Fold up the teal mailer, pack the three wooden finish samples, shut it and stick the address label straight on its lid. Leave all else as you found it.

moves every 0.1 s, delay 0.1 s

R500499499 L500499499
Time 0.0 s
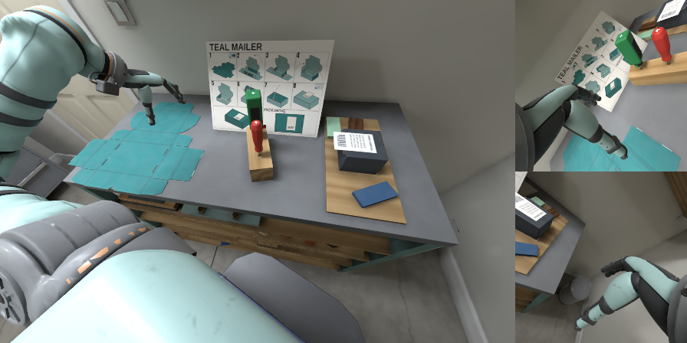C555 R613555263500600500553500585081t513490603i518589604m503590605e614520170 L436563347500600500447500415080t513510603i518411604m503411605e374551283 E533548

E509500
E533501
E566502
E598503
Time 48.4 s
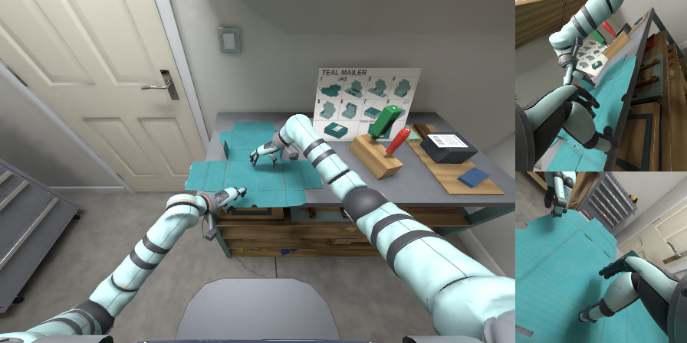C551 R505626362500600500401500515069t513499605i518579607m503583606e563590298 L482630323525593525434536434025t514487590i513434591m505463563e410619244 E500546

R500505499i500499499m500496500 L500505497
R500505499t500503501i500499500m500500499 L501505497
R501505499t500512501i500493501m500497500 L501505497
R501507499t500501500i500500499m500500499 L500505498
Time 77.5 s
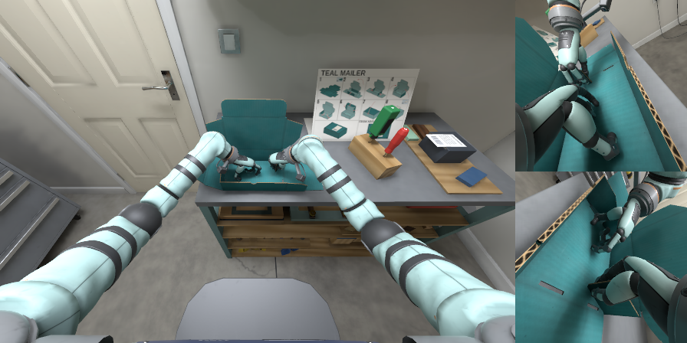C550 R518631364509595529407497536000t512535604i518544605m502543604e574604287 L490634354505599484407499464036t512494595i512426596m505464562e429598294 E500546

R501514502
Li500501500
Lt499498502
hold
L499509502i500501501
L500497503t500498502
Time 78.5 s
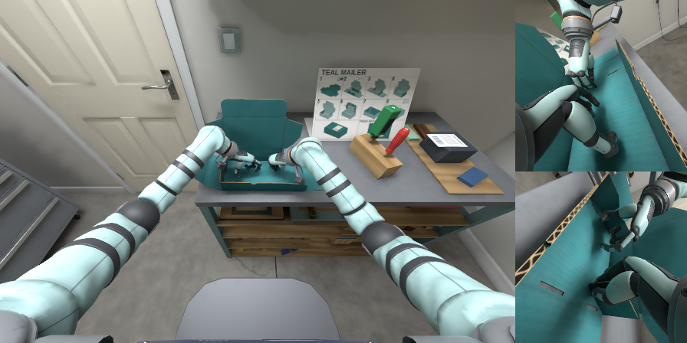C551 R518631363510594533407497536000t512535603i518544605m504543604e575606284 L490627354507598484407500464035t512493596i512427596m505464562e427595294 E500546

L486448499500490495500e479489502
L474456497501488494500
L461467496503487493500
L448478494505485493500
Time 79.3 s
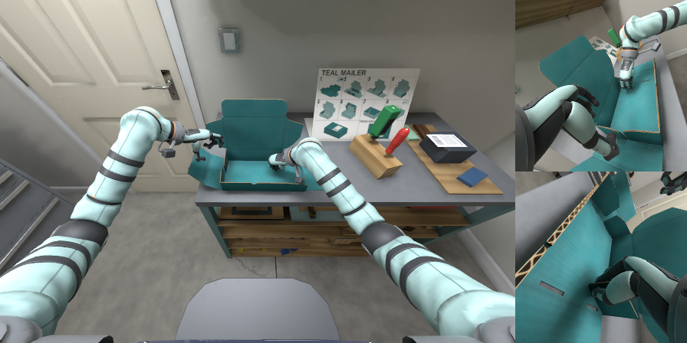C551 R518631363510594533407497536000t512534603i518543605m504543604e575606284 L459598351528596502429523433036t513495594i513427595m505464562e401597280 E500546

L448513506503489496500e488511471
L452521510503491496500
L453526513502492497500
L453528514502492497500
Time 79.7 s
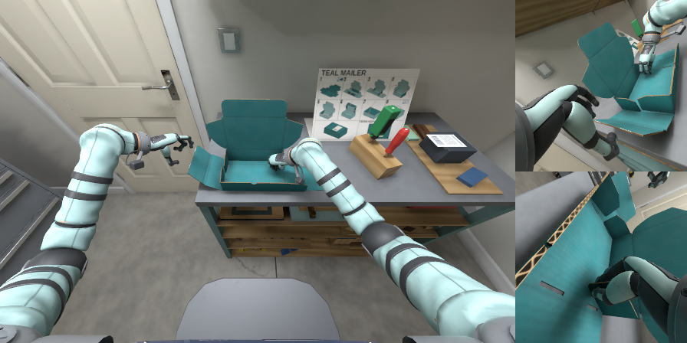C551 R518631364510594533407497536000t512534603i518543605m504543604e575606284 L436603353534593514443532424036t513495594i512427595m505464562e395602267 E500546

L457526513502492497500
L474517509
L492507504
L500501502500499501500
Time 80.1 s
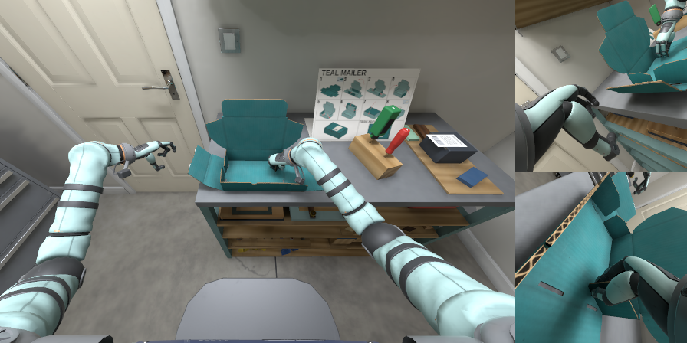C551 R518631363510594533407497536000t512534603i518543605m504543604e575606284 L420612357537591520452537420036t513495594i512427595m505464562e395604263 E500546

L501500501
hold
Li500500501
Lt500502503i501497504m500500505
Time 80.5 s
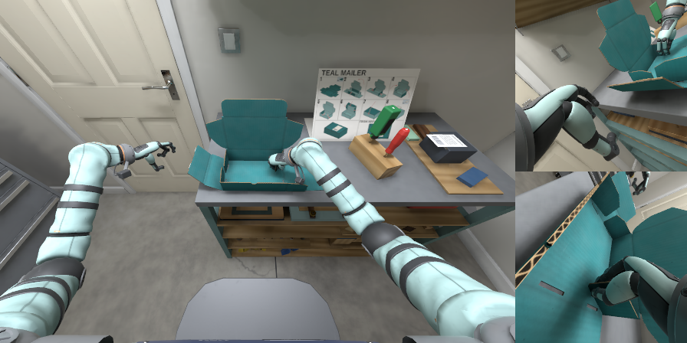C551 R518631364510594533407497536000t512534603i518543605m504543604e575606284 L419613357536591520453536420037t513495594i512427595m505464562e395604263 E500546

Lt501507508i502491508m499494522
Lt502512509i504490509m498473538
Lt502513505i504490504m498453535
Lt499509501i503496501m499458518
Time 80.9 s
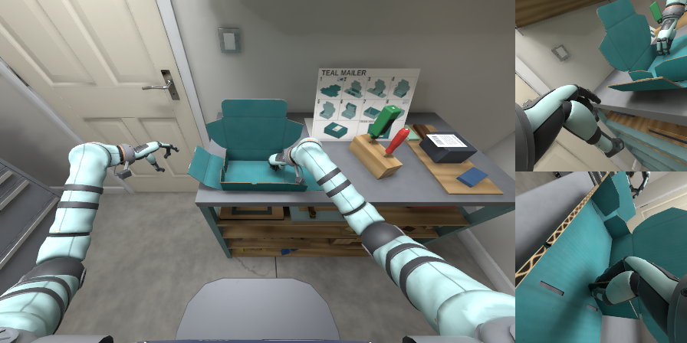C551 R518631363510594533407497536000t512534603i518543605m504543604e575606284 L419613357536591520453536420060t514505603i515415605m504449595e395604263 E500546

Li502497500m500472504
Lm501487500
hold
L502500501t500496501i500503501m500505500
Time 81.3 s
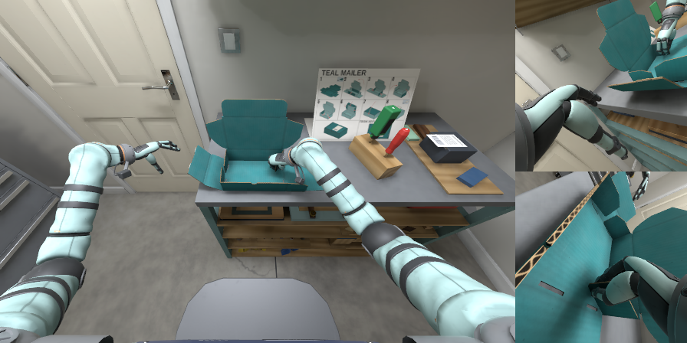C551 R518631363510594533407497536000t512534603i518543605m504543604e575606284 L419613357536591520453536420080t513511603i518412605m503412606e395604263 E500546

L506503501t500491501i500508500m500511499
L510506501i500511500m500511499
L511507501t500494501i500505500m500504500e509507499
L510507501t500494500i500503499m500503500
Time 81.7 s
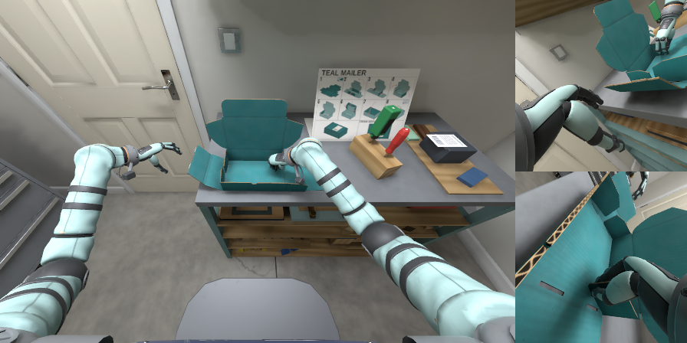C551 R518631364510594533407497536000t512534603i518543605m504543604e575606284 L422615357536591520453536420067t513502604i518423606m504422605e396605263 E500546

L510507500t500496500i500501500
L510507500500501500500t500501500i500499500m500501500
L511507501t500499500i500501500m500501500
L512505501t500492500i500507500m500503500
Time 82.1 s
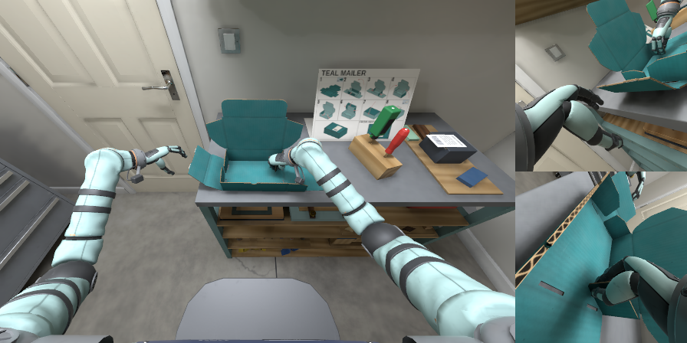C551 R518631364510594533407497536000t512534603i518543605m504543604e575606284 L426618357536591520452537420064t513500605i518423605m504424605e399607262 E500546

L514501500501501500500t500497500i500501500m500501500
L516496500502502499500
L518493501502502499500
L520492502503503499500
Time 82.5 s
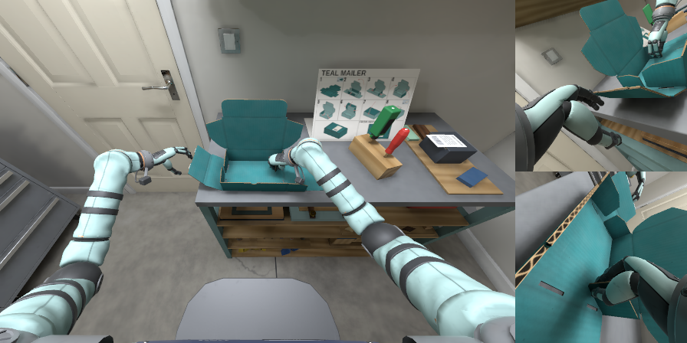C551 R518631364510594533407497536000t512534603i518543605m504543604e575606284 L433618357538590521451539422059t513496605i518425605m504425605e402609262 E500546

L523491502505505498500t500501500
L525492503506506498500
L526492504507507499500e515506506
L527492505508507498500
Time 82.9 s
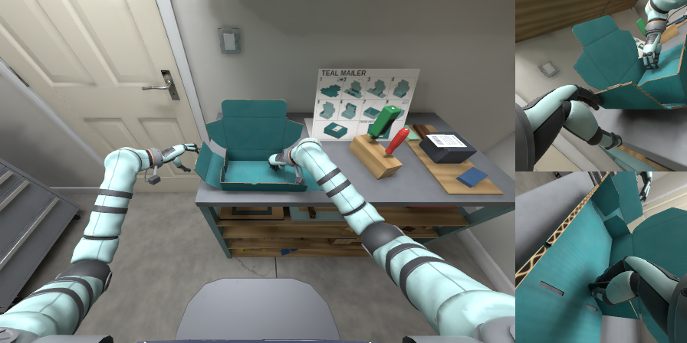C551 R518631364510594533407497536000t512534603i518543605m504543604e575606284 L443614358541587526445547431059t513497605i518425605m504425605e406611264 E500546

L528493505507506498500
L528496505506506498500
L527500506506508498500
L526502507506510499500
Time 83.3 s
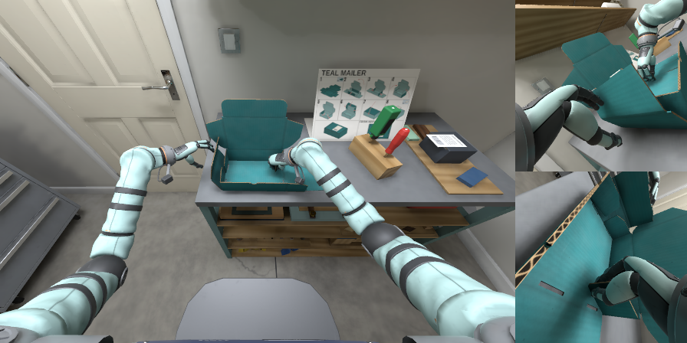C551 R518631364510594534407497536000t512534603i518543605m504543604e575606284 L454612359546583530441554440059t513497605i517425605m504425605e411612266 E500546

L525505507505510500500
L524508508505509501500
L522509509504506502500
L519510509502503503500
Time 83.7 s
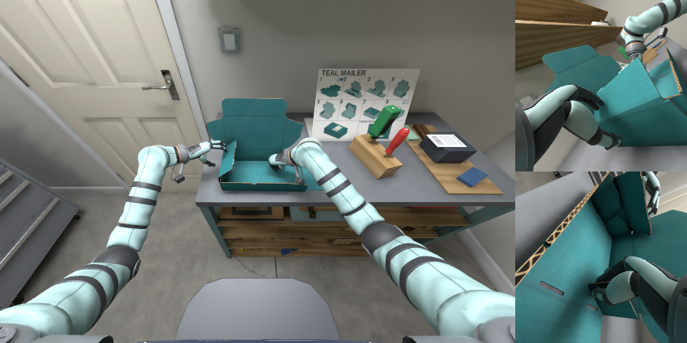C551 R518631364510594534407497536000t512534603i518543605m504543604e575606284 L465615363550581530433559455059t513497605i517425605m504425605e418612272 E500546

L517512508499500505500
L513511507498498506500
L507507505i501500500
L503503503499499502500
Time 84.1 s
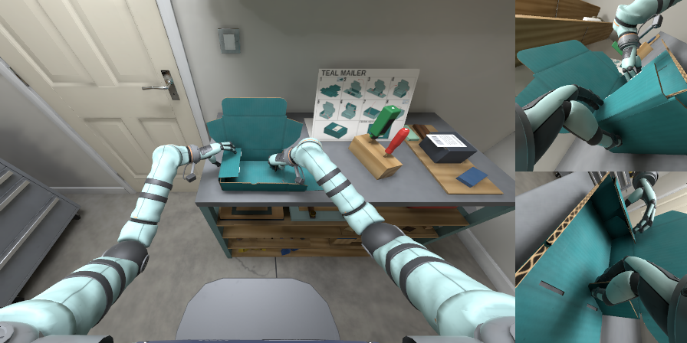C551 R518631364510594534407497536000t512534603i518543605m504543604e575606284 L470618365546584530430555454061t512498605i518424605m504424605e421612275 E500546

Lm500501501
hold
L501502501499502501500t501492500i499505500m500503500
L501503500498509504500
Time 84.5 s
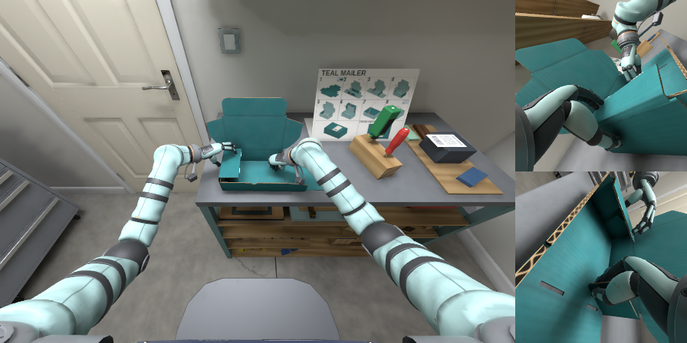C551 R518631364510594534407497536000t512534603i518543605m504543604e575606284 L470619365545584530429554454062t512498605i518424605m504424605e421612275 E500546

L501504499497515507500e496486519
L502504498496518508500t501495500m500503500e497482522
L502503498496518509500m500504500e498481523
L502503498496517509500
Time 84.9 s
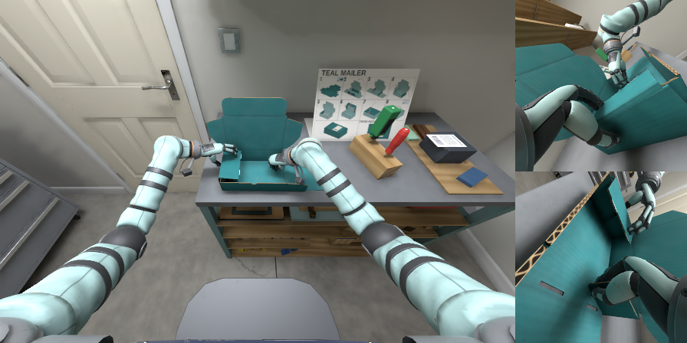C551 R518631363510594533407497536000t512534603i518543605m504543604e575606284 L471620363540590515414543472055t512493604i517427605m503425605e420604284 E500546

L501504498496514509500t501499500
L500504499497510509500
L500504500498506510500t501496500i500506500m501505500
L500504500499504510500t500494500m501505500
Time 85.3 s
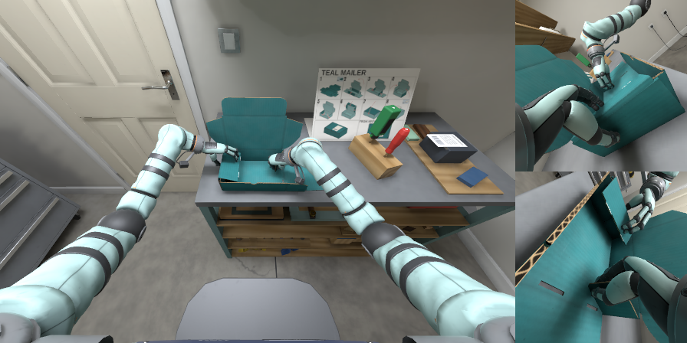C551 R518631363510594533407497536000t512534603i518543605m504543604e575606284 L470621362532595506407532484053t513492604i517428605m503426605e419599289 E500546

L499505500499503510500t500495500m500505500
L498504500499502509500
L498504500500502507500
L498505500500502506500
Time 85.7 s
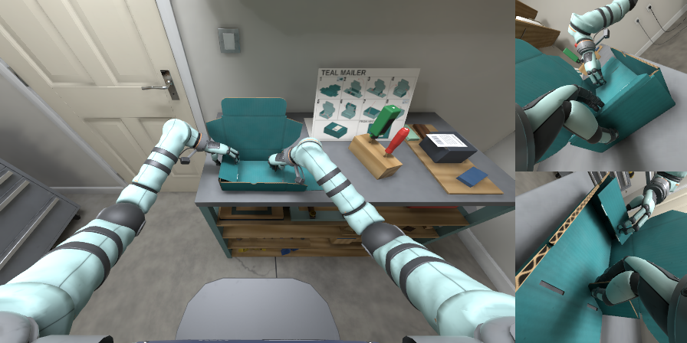C551 R518631363510594533407497536000t512534603i518543605m504543604e575606284 L470623362519598504403520488046t513487604i517429605m503427605e419596292 E500546

L498505500500502504500m501504500
L497503500501502503500
L498503500
hold
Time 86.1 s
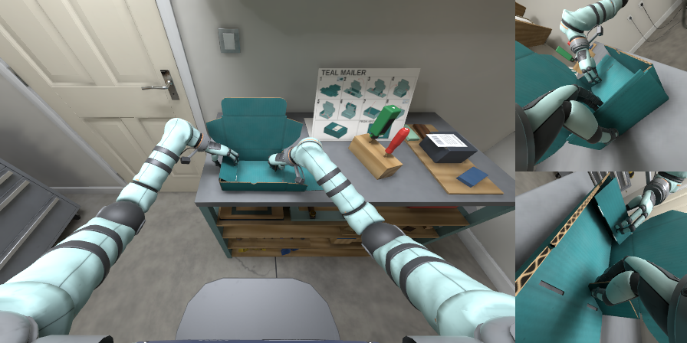C551 R518631363510594533407497536000t512534603i518543605m504543604e575606284 L469624362514599505401515491045t513487604i517430605m503428605e419595292 E500546

hold
R500500501500500500500 L500500501500500500500
hold
Lt500496500i501506500m500505500
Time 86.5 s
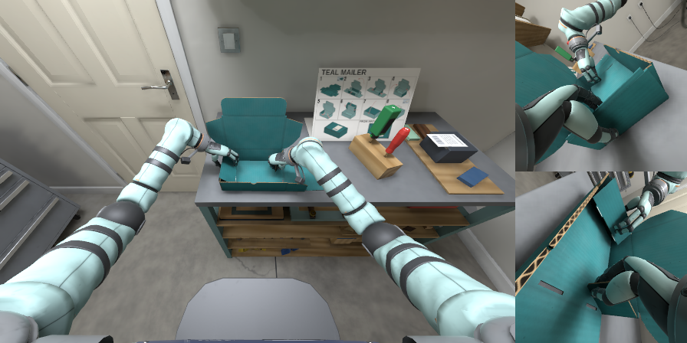C551 R518630363510594533407497536000t513534603i518543605m504543604e575605283 L469624361514599505401515491043t513487604i517432605m504430605e419595291 E500546

Li500506500m500505500
Lt500496500m500505500
Lt500496499i500506499m500505499
R501503500 L499500499501500500500t500496499i500506499m500505499
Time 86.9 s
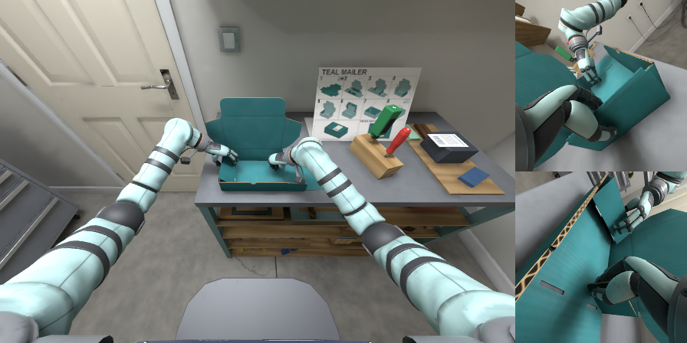C551 R518630362510594534407497536000t513534603i518543605m504543604e575606283 L469624361514599505401515491036t513483604i517435605m504434605e419595291 E500546

R502510500499500499500t505534478i497476485 L496501497504501501500t500496499
R503516500499500498500 L493503495506503502500
R503516500 L493504496507503501500t500497500i500505500
R502516501498500499500 L495505500506502500500m500504500
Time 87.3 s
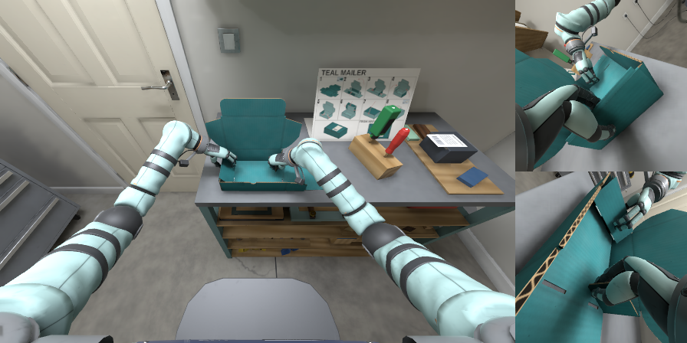C551 R518631363510593534407497536000t511534603i518543605m504543604e575606284 L468625361513598512401514495032t513480603i517435605m503435605e418597290 E500546

Rt507534479i498477486m500490494 L496505502503502500500
hold
L497503501500500501500
L497503501
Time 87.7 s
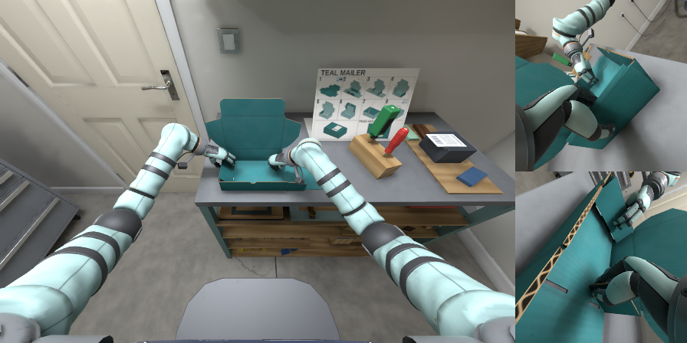C551 R518631364510594533407497536000t511534603i517542604m507543604e575606284 L467625361514598516401515498031t513478604i517435605m503435605e417598289 E500546

hold
hold
hold
hold
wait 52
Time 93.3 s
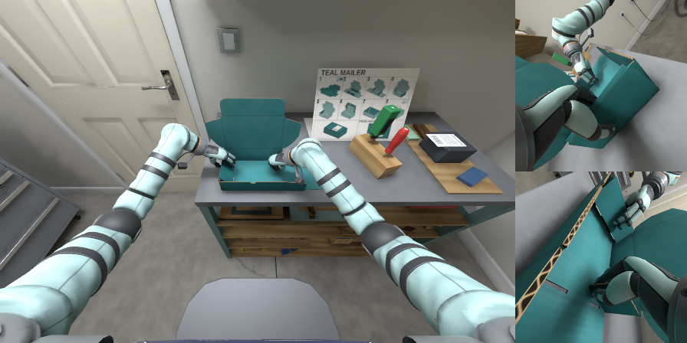C551 R518631364510594533407497536000t511534603i517542604m507543604e575606284 L467625361514598517401514497031t513478604i517435605m503435605e417599289 E500546

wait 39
L497503502
hold
hold
hold
hold
hold
hold
hold
hold
R499500502500500500500
hold
Lt500498499i500507499m500505499
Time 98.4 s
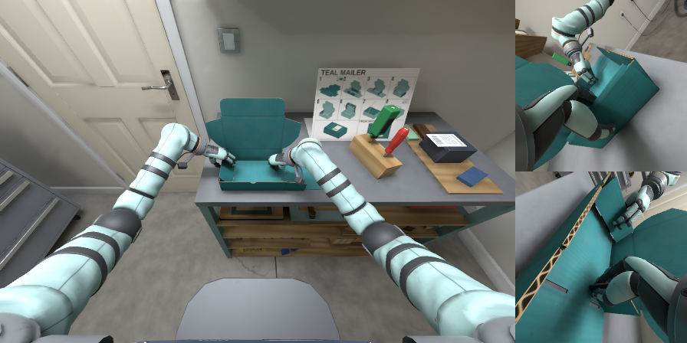C551 R518631363510594533407497536000t511534603i517542604m507544604e575605284 L467625361513598516401514497029t513479604i517436605m503436605e417598289 E500546

L499500498t500495499m500503500
Lt501494499i500506499m500503500
Ri498478487 Lt501493499i500507499m500504500
Lt501491498i500508499m500504499
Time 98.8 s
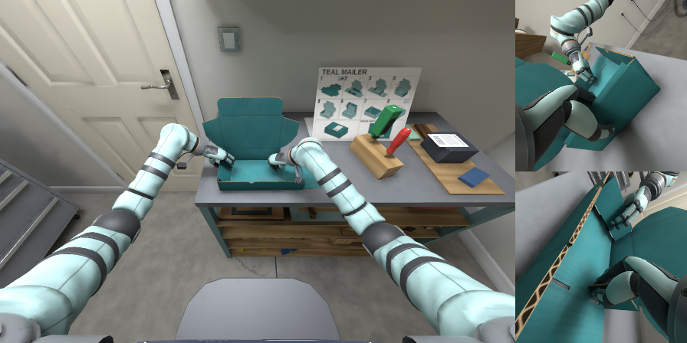C551 R518631363510594533407497536000t511534603i517542604m507544604e575605283 L466626360513598516401514497027t513478604i517439605m503439605e417598287 E500546

R500498499500500500500 Lt501490498i500508499m500504499
Lt501488497i500509498m500505499
Lt501487497i500509498
Lt502486496i500510498m500505499
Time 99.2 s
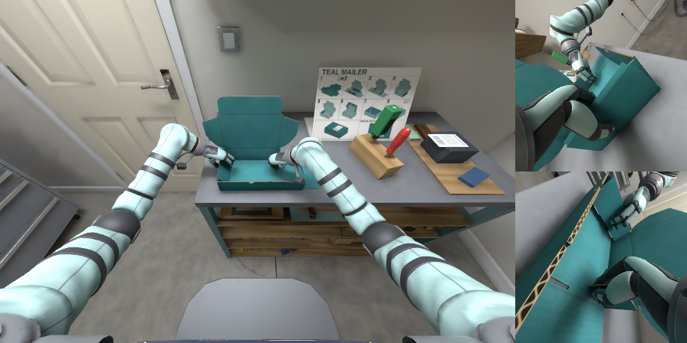C551 R518630362510594533407497536000t511534603i518542604m507544604e575605282 L466626360513598516401514497024t513478604i518441605m503441605e417598287 E500546

Lt502485496i500510498m500505499
R500498499 Lt502484495i500511497m501506498
Lt502483495i499511497
Lt502482494i499512497m500506498
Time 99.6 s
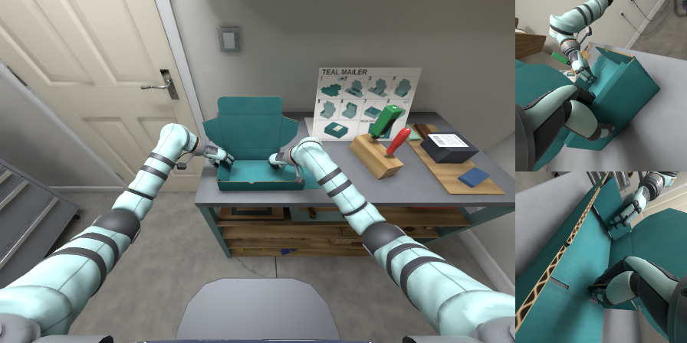C551 R518630362510594533407497536000t511534603i518542604m507544604e575605283 L466626360513598516401514497023t513477604i518442605m503442605e417599287 E500546

Lt502481494m500506498
Rt506531483i498481489m497489493
Rt503515494i499491496m498494497 L501501499503499498500t502484495i500511497
Rt500499500i500501500m501500500 L500503498508498497500t502486496i500510497m500505498
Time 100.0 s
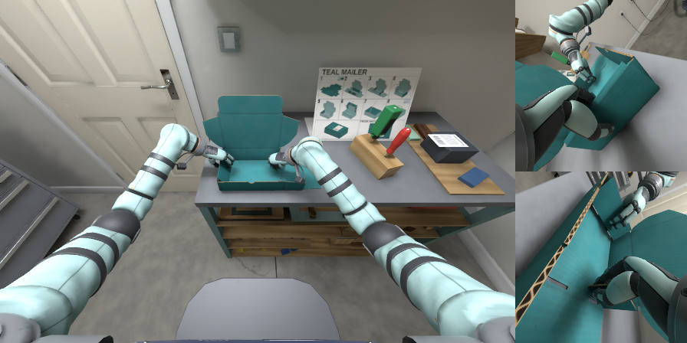C551 R518630363510594533407497536000t511534603i518542604m506544604e576605283 L466626360513598516401513497021t513476604i517442605m504442605e417599287 E500546

Rm502501500 L500505497511498496500t502488497i500508498m500504499
Rt500499500i500502500m501502500 L500506497511498495500t503487497
Rt501499500i500502500m501502500 L500507498509499496500t504477491i499516495m500508497
Rt501497500i500506500m501504500 L500507499507499498500t505475490
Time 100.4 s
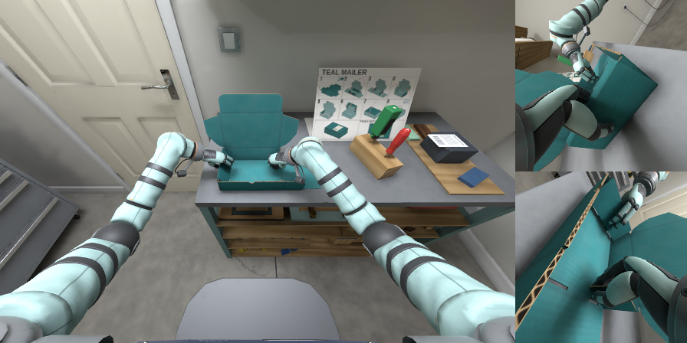C551 R518630363510594533407497536001t510531604i518544605m507546605e575605283 L466627360518594530402520497021t512476603i518443605m503442605e416604281 E500546

Rt502494500i500509500m500506500 L501506499504499499500t505474490i499518494m500510497
Rt502495500m498505500 L502504499t506475490i500518494
Ri500505501m497503500 Li500519493m501510496
Ri500503501 L502503500t507475489m501510496
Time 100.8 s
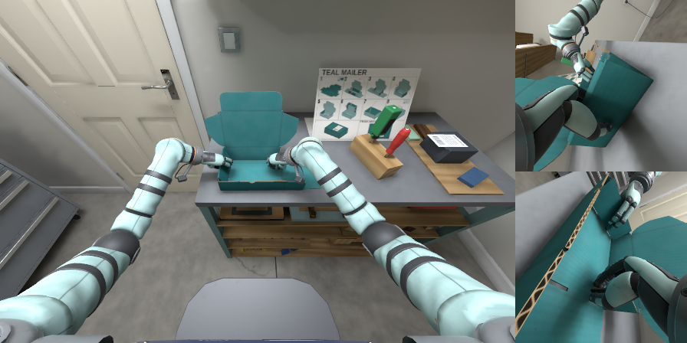C551 R518630363510594534407497536013t512526604i518551604m507552605e576605283 L466627360519591537403522497016t511473603i517444605m503444605e416607278 E500546

Rm498501500 Lt507474488i500519493m501510496
Lt507473487i500520492
L502502499t507473487m500511495
Li498521491
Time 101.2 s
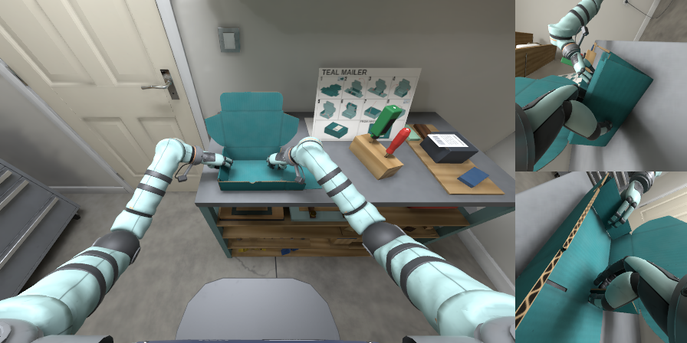C551 R518630363510594533407497536016t512525604i518553605m504553605e575605283 L466627360519591537403522497014t512471602i519445605m504444605e416607278 E500546

Lt506472486m500512495
R501499499 L501501499
hold
Li497522491
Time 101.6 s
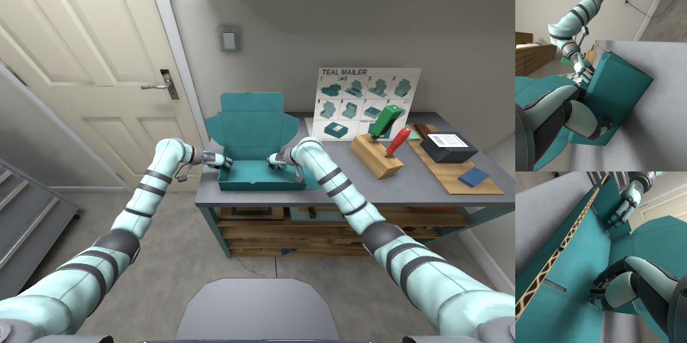C551 R518630363510594533407497536016t512525604i518553605m504554605e576605283 L466627360519591536403522497013t512471602i520446605m504445605e416607278 E500546

hold
hold
Lt505473487i490520491
Lt504478491i490518492m500508497
